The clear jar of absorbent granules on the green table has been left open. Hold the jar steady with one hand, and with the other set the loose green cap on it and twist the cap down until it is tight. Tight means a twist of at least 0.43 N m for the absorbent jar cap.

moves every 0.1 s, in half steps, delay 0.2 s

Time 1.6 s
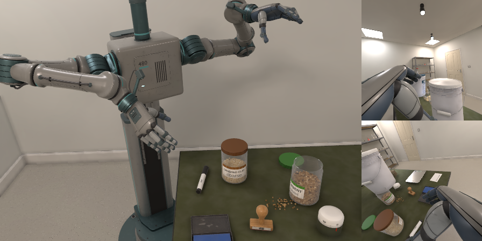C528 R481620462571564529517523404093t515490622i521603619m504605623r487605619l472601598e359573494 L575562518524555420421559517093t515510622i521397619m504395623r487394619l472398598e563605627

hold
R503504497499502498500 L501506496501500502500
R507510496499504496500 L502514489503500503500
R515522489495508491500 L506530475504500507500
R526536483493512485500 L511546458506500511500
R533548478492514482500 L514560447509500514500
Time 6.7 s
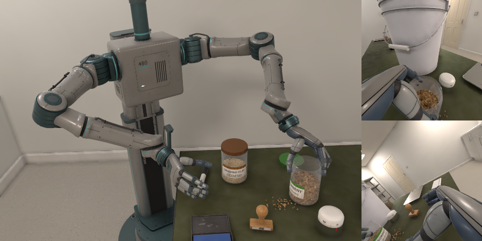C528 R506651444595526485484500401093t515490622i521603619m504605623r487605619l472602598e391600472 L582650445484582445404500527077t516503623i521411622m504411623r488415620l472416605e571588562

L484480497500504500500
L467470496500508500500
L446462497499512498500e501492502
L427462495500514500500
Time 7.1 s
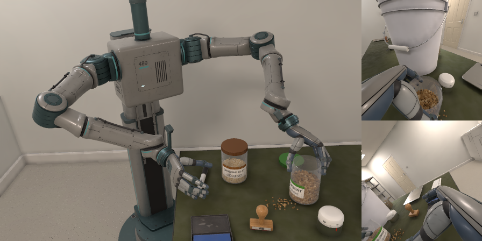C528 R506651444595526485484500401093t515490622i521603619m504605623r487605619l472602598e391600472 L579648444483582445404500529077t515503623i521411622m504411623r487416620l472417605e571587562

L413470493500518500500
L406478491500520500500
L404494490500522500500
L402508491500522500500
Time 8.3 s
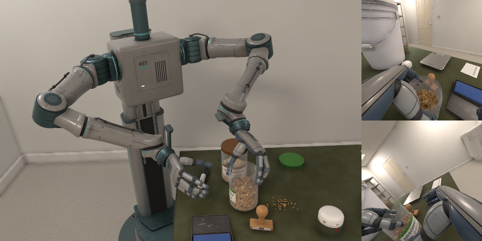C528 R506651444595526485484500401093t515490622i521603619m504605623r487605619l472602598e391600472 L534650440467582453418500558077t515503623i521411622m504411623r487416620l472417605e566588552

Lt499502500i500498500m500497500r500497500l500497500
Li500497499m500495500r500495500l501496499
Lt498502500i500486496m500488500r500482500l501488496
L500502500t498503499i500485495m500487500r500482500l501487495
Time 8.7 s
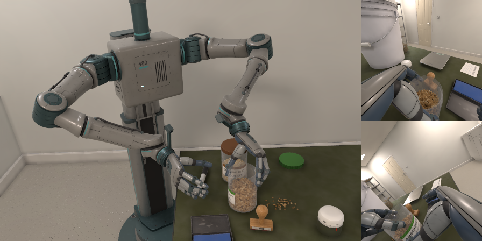C528 R506651445595526485484500401093t515490622i521603619m504605623r487605619l472602598e391600472 L534650440467582453419500558083t516506623i521407622m504408623r487414620l472415605e566588553

Lt499504499l499485493
Lt500502500i500498500r500495499l499492496
Li500503501
hold
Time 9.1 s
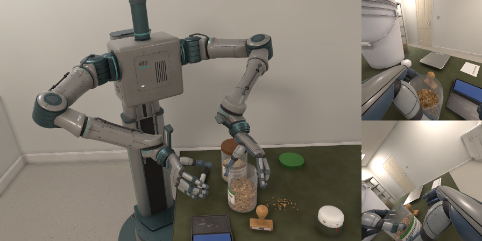C528 R506651444595526485484500401093t515490622i521603619m504605623r487605619l472602598e391600472 L534651440467582453419500558093t515509622i521392617m504395623r487395620l472399599e566588552

Li500502501
hold
hold
R510504499 L503490503
R522506497 L504478507l500501500
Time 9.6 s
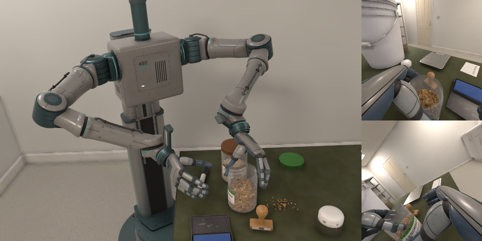C528 R506651444595526485484500401093t515490622i521603619m504605623r487605619l472602598e391600472 L534651440467582453419500558093t515509622i521396619m504395623r487395619l472398598e566588552

R540510493 L511462513502500499500
R554514490 L520450521
R562518490 L534444526506494498500l500501501
R563520492e560522497 L547446533510490499500
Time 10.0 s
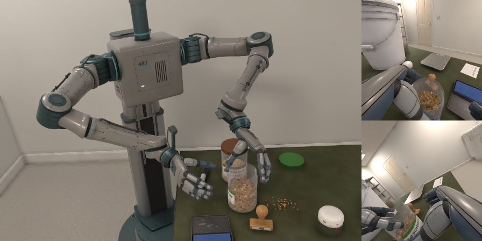C528 R513652443595526485484500401093t515490622i521603619m504605623r487605619l472602598e399602470 L536644442467582453419500558093t515509622i521396619m504395623r487395619l472399598e568584557

R556518492 L562454534516486497500
R550518492 L575464536521480493500l499499500e505476526
R540516493 L584472535523476492500
R530512496t500505500i500496501m500495500r500495500l500497502 L586478536525476492500
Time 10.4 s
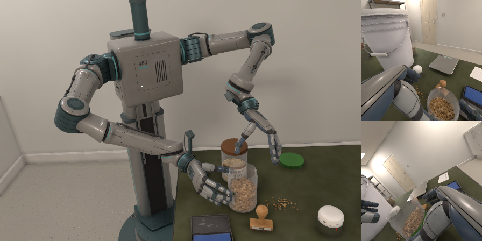C528 R525656441595526485484500401093t515490622i521603619m504605623r487605619l472602598e411606470 L547634450473587458414498550093t515509622i521396619m504395623r487395619l472400599e570577564

R520506496 L581488540525476492500
R508504497t500505500m500495500r500495500l500497502 L570502546525478492500
R502502499t500504500m500495500r500496500l500497502 L561522555523478492500
Rt500505500m500495500r500496500l500496502 L553538562523478492500
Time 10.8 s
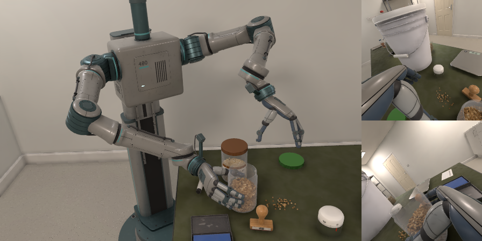C528 R531659440595526485484500401091t515495622i521600620m504601623r488601620l472599600e416608470 L565631459484594470406495534093t515510622i521396619m504395623r487395619l471399598e569572567

R500502500t500499500i500497501m500495500r500496500 L546550567523478492500
Rt500498500i500485503m500495500r500496500l500496502 L540556569522478490500
R500502500t500498500i500481503m500499500r500496500l501496502 L538558568520480491500
Rt500507501i500488502m500499500r500491500l501492503 L536558564519480494500
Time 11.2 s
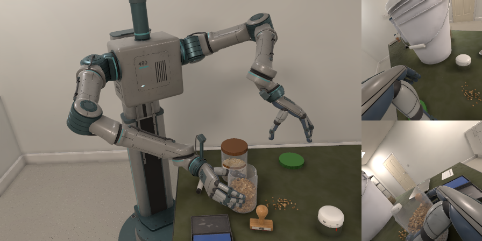C528 R531659440595526485484500401086t515496622i521598621m504596623r488596620l472595602e416608470 L577640473493599485402496517093t515510622i521396619m504395623r487394619l471399598e570572569

Rt500524501i499488501m500497500r500491500 L529554554517484494500
Rt501538498i499483500m500493500 L523548543513488496500e504516501
Rt501540497i499480500m500492500r500497500 L513532525508492497500
Ri499479500 L506520511504496499500
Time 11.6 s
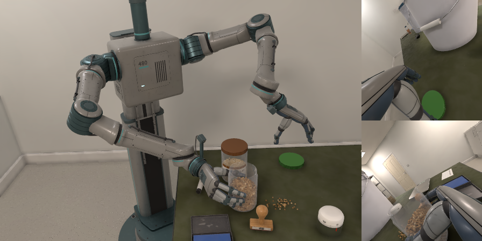C528 R532659441595526485484500401081t515495622i521591622m504592623r488589620l473587605e416608470 L584652487499600497400499504093t515510622i521396619m504395623r487394619l471399598e571574570

Rt501536497r500495500 L503510501
Ri499478501
L500500500
hold
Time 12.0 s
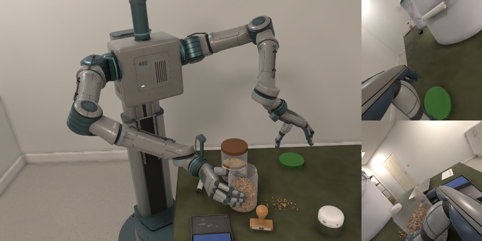C528 R531659440595526485484500401079t516498622i521591622m504591623r487589619l473586605e416608470 L585656489500600500400500501093t515510622i521396619m504395623r487394619l471399598e571575570

hold
Lr500501501
Li501500500m501500500r500517503l501506503
Li502500500m502500500r501543497l502526507
Li502500500r503564474l507555495
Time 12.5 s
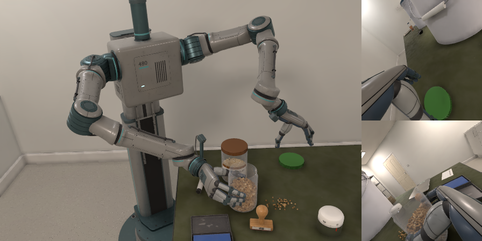C528 R531659440595526485484500401079t516498622i521591622m504591623r487589619l473586605e416608470 L585656489500600500400500501093t515510622i521396619m504395623r487395620l471399599e571575570

Li502500500r504554458l509559475
Lr503529465l507541467
Lr502509480l504516478
hold
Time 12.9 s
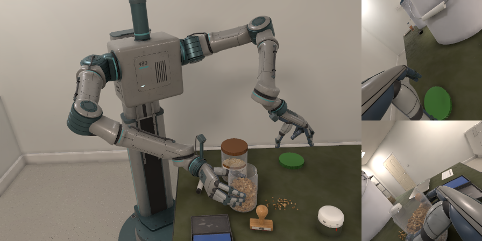C528 R531659440595526485484500401079t516498622i521591622m504591623r487589619l473586605e416608470 L585656489500600500400500501093t515509622i524396619m506395623r490464591l478459589e571575570

Rt500536497 Ll501501497
L500510500r500501497
L500520500l501500498
L500536500l501500498
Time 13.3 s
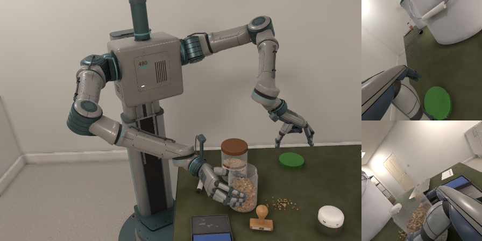C528 R531659440595526485484500401079t515498622i521591622m504591623r487589619l473586605e416608470 L585656489500600500400500501093t515510622i524396619m506395623r491468580l481467574e571576570

L500548500
L500554500l501500499
L502550499l501500499
L502540499
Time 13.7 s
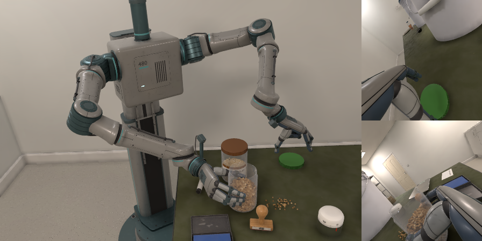C528 R531659440595526485484500401079t515498622i521591622m504591623r487589619l473586605e416608470 L585664489500600500400500501093t515510622i524396619m506395623r491469578l481468571e571579567

L500528500
L499518498
L500510500
L500506500t501500500
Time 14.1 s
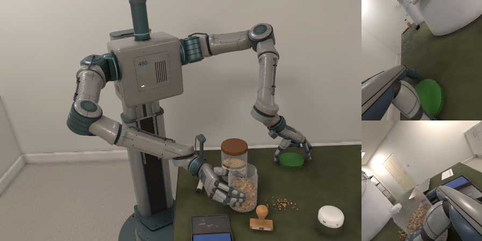C528 R531659440595526485484500401079t515498622i521591622m504591623r487589619l473586605e416608470 L585672489500600500400500501093t515510622i524396619m506395623r491469578l481468571e571582565

hold
hold
Lt501500500
L498504501t501495500i500505502m501505500
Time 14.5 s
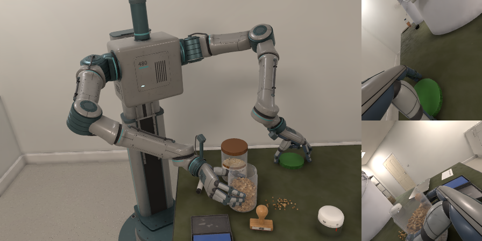C528 R531659440595526485484500401079t515498622i521591622m504591623r487589619l473586605e416608470 L585672489500600499400500501093t514510622i524396619m506395623r491469578l481468571e571582565

hold
Rt499536497i500479500r501494500 L500502500m500505500
Lt501495500i500504501m500505500
L503500501t500495500i500505501m500505500
Lt500495500m500505500
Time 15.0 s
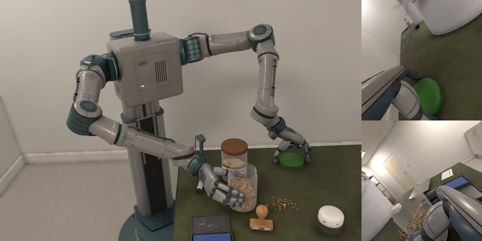C528 R531659440595526485484500401079t515498622i521591622m504591623r488589619l473586605e416608470 L585672489500600499400500501091t515507622i524402621m506400623r491469578l481468571e571582565

Lt500495500i500501500m500505500
L500500500t500495500i500511501m500505500
L500498500t500499500i500509502m500505500
L500492500t500494501i500511502m500503501
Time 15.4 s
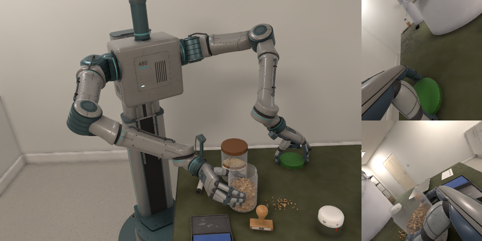C528 R531659440595526485484500401079t515498622i521591622m504591623r488589619l473586605e416608470 L585672489500600500400500501081t515503622i524406621m506406623r491469578l481468571e571582565

L499482496t501480500i499514501m500508500r500501497l501500497
L490466489500498500500t502466498i498519500m500513499r500501496l502501496
L478452480500496500500t502462497i498521500m500515498r500501496
L466442469500494500500r500501496l502500496
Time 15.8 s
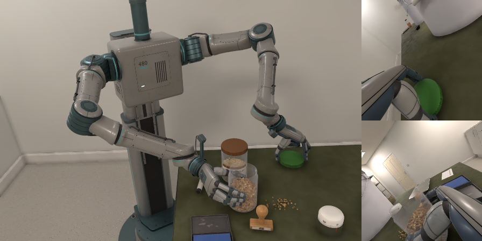C528 R532659440595526485484500401079t515498622i521591622m504591623r488589619l473586605e416608470 L585669489500600500400500500079t515503622i525409622m506409623r492469577l482468569e571581566

L457434460500492500500r500501496l502500496e480474465
L448428452502490499500t503464497r500501496e473472456
L445428449500490500500r500501496l501501496
L445428449500490500500
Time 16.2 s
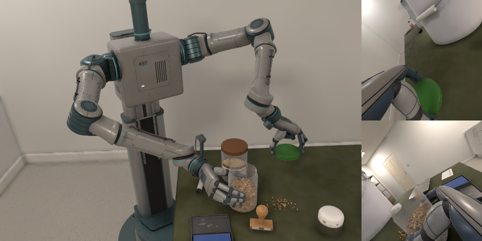C528 R532659440595526485484500401079t515498622i521591622m504591623r488589619l473586605e416608470 L576654480500600500400500494077t514502622i525409622m506409623r492470572l483469563e566574558

L445428449500490500500r500501496l500501496
L442432446500490500500r500501496
L438444443501488502500
L435460438501488502500r500500496l501499498
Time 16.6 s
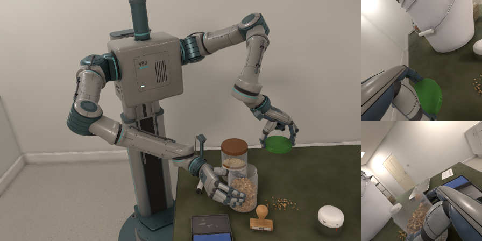C528 R531659440595526485484500401079t515498622i521591622m504591623r488589619l473586605e416608470 L564639469501600500401501487077t515502622i525409622m506409623r492472568l483470559e557567547

L430478435500488500500
L426490430499486498500
L426498430500486500500
L430506435500488500500
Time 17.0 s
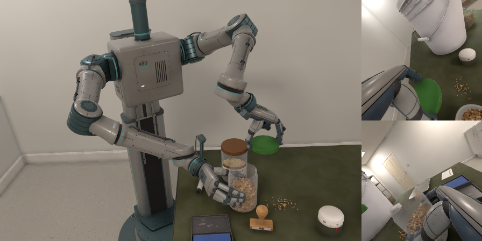C528 R531659440595526485484500401079t515498622i521591622m504591623r488589619l473586605e416608470 L549633455500600500403500477077t515502622i525409622m506409623r492472565l484469557e541567532

L438512443498490501500
L456516458498492501500
L475518475
L490518489497498499500t504464497r500499498
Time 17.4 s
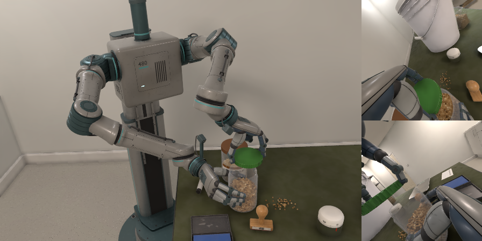C528 R531659440595526485484500401079t515498622i521591622m504591623r488589619l473586605e416608470 L535635442500600501405500469077t515502622i525409622m506409623r492472565l484469556e523576520

L499516496
hold
hold
hold
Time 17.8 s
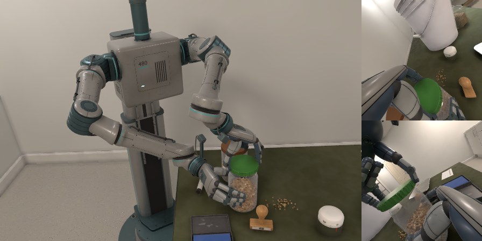C528 R531659440595526485484500401079t515498622i521591622m504591623r488589619l473586605e416608470 L534638441500600500405500468077t516502622i525409622m506410623r492471564l484469556e520579519

L500500500
hold
L500502500
L500506500
L500510500
Rt500535497i499480501 L498512501
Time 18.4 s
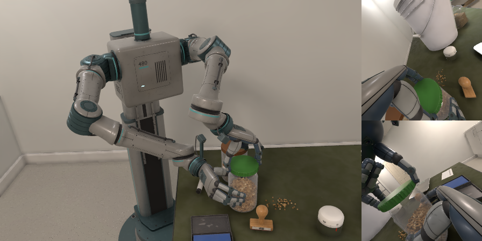C528 R531659440595526485484500401079t515498622i521591622m504591623r488589619l473586605e416608470 L534639441500600500405500468077t516502622i525409622m506410623r493471564l484469556e520579519

L498516501
L500518500
L500516500
L500512500500502500500t501464497i497521501m500514499l500500501
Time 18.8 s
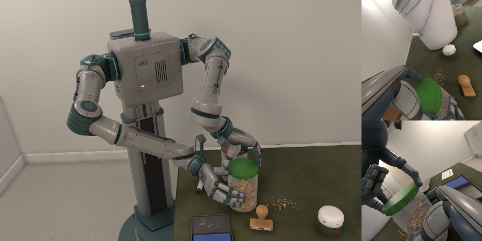C528 R531659440595526485484500401079t515498622i521592622m504592623r488590619l473586605e416608470 L534642441500600500405500468077t516502622i525409622m506410623r493471564l484469556e521581519

L502508499500512500500
L502508499502528499500
L501508497502554499500
L501508497502576499500
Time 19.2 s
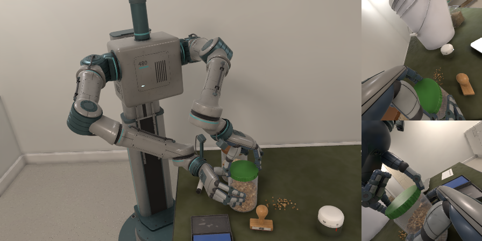C528 R531659441595526485484500401079t515498622i521592622m504592623r488590619l473586605e416608470 L534643441500600500403500478078t516502622i524409622m506410623r492471564l483469556e524579520

L502510499502586499500e587478547
L500510500501588502500
L499510498501590502500
L499510498502590499500t499464497
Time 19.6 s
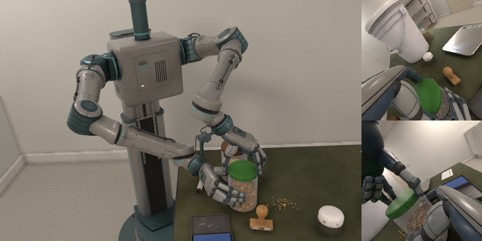C528 R531659441595526485484500401079t515498622i521592622m504592623r488590619l473586605e416608470 L534643441500600500407500536078t516502622i524409622m506410623r492471564l483469556e541574529

L500510500502588499500
L500510500501588502500
L501512502501588502500
L501512502500588500500
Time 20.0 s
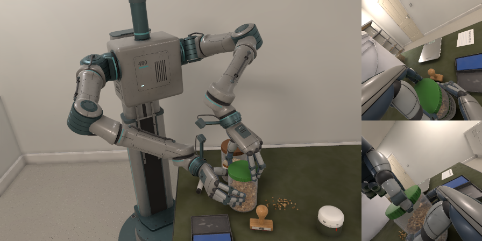C528 R531659441595526485484500401079t515498622i521592622m504592623r488590619l473586605e416608470 L533643440500600500447500585078t516502622i524409622m506410623r492471564l483469556e554575540

L501512502500576500500e533538529
L501512502501558502500
L503512501501532502500
Rt499535497i499481501m501493500r500493501
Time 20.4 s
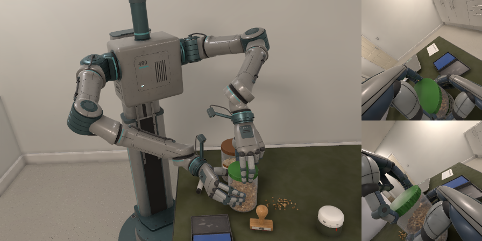C528 R531659441595526484484500401079t515498622i521592622m504592623r488590619l473586605e416608470 L533643440500600499495501600078t515502622i524409622m506409623r492471564l483469556e560580545

R499502498 L503510501502502499500
hold
Rr500495500
Lt499473499i499515501m501511499
L502506499t499491501i500505501m500504500r500500499
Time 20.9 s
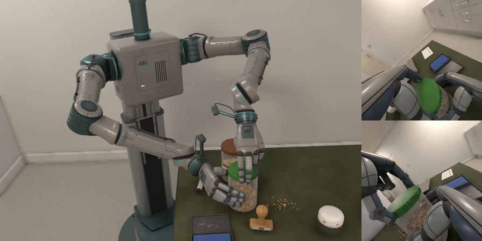C528 R531659441595526484484500401079t515498622i521592622m504591623r487590620l473586605e416608470 L533643440500600499504501600078t515502622i524408622m506409623r492471564l483469556e562582546

L501502497t500501500i500499500m500499500r500499500
Lt500503500i500497499m500497500r499500500
Lt500505500i499496499m500495500r500500499
L500502500t499506500i499486496m500486500r500500503l500500506
Li500489497m500489500r499499506l500500505
Ri500481501r501494501 Li500494498r499499506l500499509
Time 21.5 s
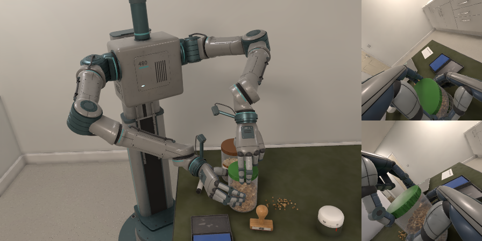C528 R531659440595526485484500401079t515498622i521592622m504591623r487590620l473586605e416608470 L533643440500600500504500600087t515507622i524404621m506405623r492471565l483469557e561582546

L500500500500496500500l500500504
L502500499500476500500i500501501r500499503l500500506
Rm500493500r500495500 L502500499500450500500r500499503l500500505
L502500499500426500500r500499503
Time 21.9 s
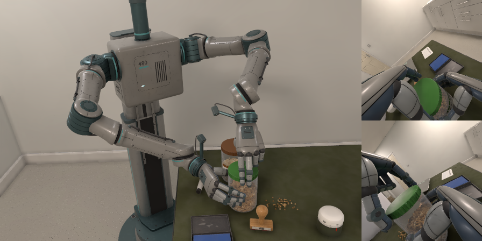C528 R531659440595526485484500401079t515498622i521592622m505592623r488590620l473586605e416608470 L533643440500600500501500600093t515510622i524395619m506395623r492470572l482469564e561581546

L502500499499408498500r499499503
L502500499499402498500l500499502
L502500499499400498500r500500502e432482443
L503500501499400498500l500499502
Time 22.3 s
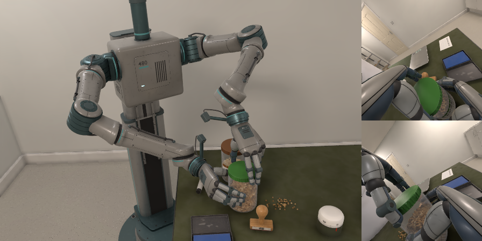C528 R531659440595526485484500401079t515498622i521592622m505592623r488590620l473586605e416608470 L533643440500600500446500584093t515510622i524396619m506395623r491468576l482469569e552574538

L501502502501400497500
L499500503502400499500
L497500503500404500500t500495500i500505502m500505500
L497500503500416500500
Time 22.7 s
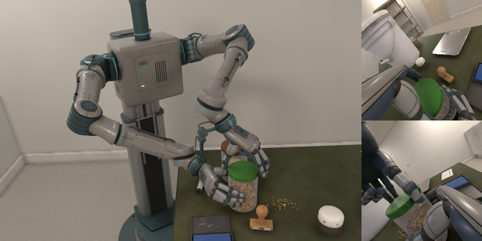C528 R531659440595526485484500401079t515498622i521592622m505592623r488590620l473586605e416608470 L534643440500600500403500525093t515510622i524396619m506395623r492468578l482468570e535574526

L496502501502436499500
L498502501502464499500t500497500i500504502m500504500
Lt500496500i500504501m500504500
Li500505501m500504500
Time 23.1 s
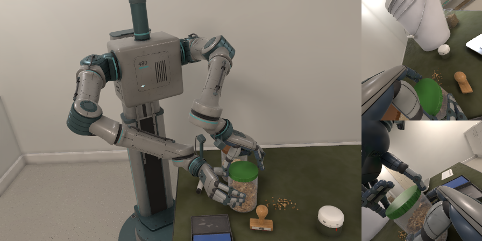C528 R531659440595526485484500401079t515498622i522592622m505592623r488590620l473586605e416608470 L534644441500600500405500470090t515506622i524401621m506400623r492468578l482468570e520582518

Lt500496500i500504501m500504500
Lt500501500i500501501m500504500
L502502499500504500500i500504501m500504500
L502502499500520500500i500498500m500504500
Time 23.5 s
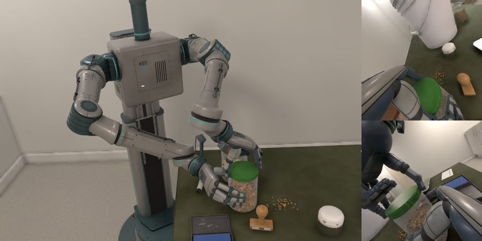C528 R531659440595526485484500401079t515498622i521592622m505592623r488590620l473586605e416608470 L534644441500600500405500468083t515503622i524405622m506405623r492468578l482468570e520582518

L502502499500542500500i500497499m500504500
L501502497500562500500m500505500
L501500497500576500500t499493501i500504501m500502500
L499500498501582502500t499480501i500512502m500508499r500501496l501500497e583482546
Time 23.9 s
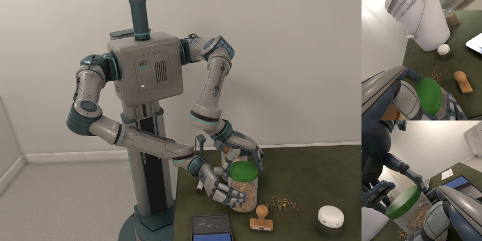C528 R531659440595526485484500401079t515498622i521592622m505592623r488590620l473586605e416608470 L534644441501600500401501489084t516506622i524404621m506409623r492468578l482468570e529577522

L499500498501584502500t500467499i499517502m501514498l502501496
L499500498501584502500t500466498i499516502m501517498r500501496
L499500498501582502500t500464497i499517502m501519498r500501496l502500496
L497500499501584502500r500501496l502500496
